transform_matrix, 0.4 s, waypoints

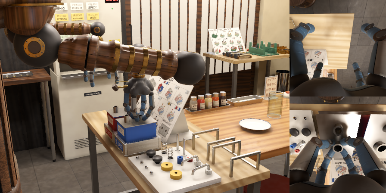R 520 91 130, -1 0 -100, 70 71 -1, 29, tips 0 -23 180, 24 0 179, 0 25 179, -25 0 179. L 498 570 194, 1 -1 -100, -70 71 -1, 176, tips 0 98 179, 97 0 179, 0 -98 179, -98 0 179. Base. Camera -26 -1191 639, 39 87 -29, 91 -42 -2
right matrix: -0.710 0.704 -0.014 0.520 0.704 0.710 0.000 0.091 0.010 -0.010 -1.000 0.130; gripper: 0.029; thumb: 0.000 -0.023 0.180; index: 0.024 0.000 0.179; middle: 0.000 0.025 0.179; ring: -0.025 0.000 0.179
left matrix: -0.715 -0.700 0.006 0.498 -0.700 0.714 -0.014 0.570 0.006 -0.015 -1.000 0.194; gripper: 0.176; thumb: 0.000 0.098 0.179; index: 0.097 0.000 0.179; middle: 0.000 -0.098 0.179; ring: -0.098 0.000 0.179
base: 0.000 0.000 0.000

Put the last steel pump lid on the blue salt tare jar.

right matrix: -0.711 0.703 -0.021 0.520 0.703 0.711 0.001 0.091 0.015 -0.014 -1.000 0.128; gripper: 0.044; thumb: 0.000 -0.034 0.179; index: 0.034 0.000 0.179; middle: 0.000 0.035 0.179; ring: -0.034 0.000 0.179
left matrix: -0.715 -0.700 0.006 0.498 -0.700 0.714 -0.013 0.571 0.005 -0.013 -1.000 0.194; index: 0.098 0.000 0.179; middle: 0.001 -0.098 0.179; ring: -0.098 0.001 0.179
